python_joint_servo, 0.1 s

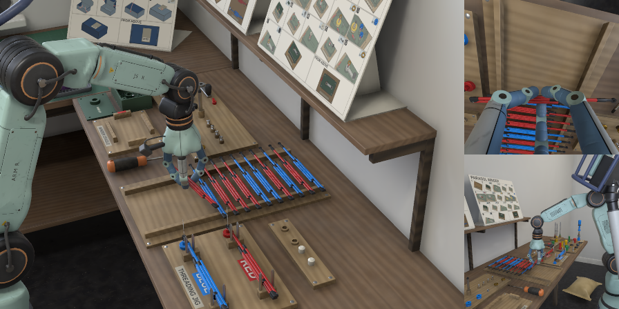R joints -20 1 105 -6 60 -49, 417 129 61, 1 0 -100, 32 95 0, 14, tips 0 -14 145, 9 3 145, -19 11 146. Torso joints 25. Base. Camera 73 -1149 952, 29 80 -53, 93 -36 -4
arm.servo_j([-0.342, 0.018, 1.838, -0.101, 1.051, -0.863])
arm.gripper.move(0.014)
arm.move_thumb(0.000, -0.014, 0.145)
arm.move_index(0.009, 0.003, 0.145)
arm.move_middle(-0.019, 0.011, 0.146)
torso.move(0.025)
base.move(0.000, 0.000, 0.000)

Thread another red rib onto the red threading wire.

arm.servo_j([-0.297, -0.029, 1.785, -0.091, 1.140, -0.893])
arm.gripper.move(0.000)
arm.move_thumb(0.000, -0.012, 0.144)
arm.move_index(0.004, 0.003, 0.142)
arm.move_middle(-0.011, 0.006, 0.143)
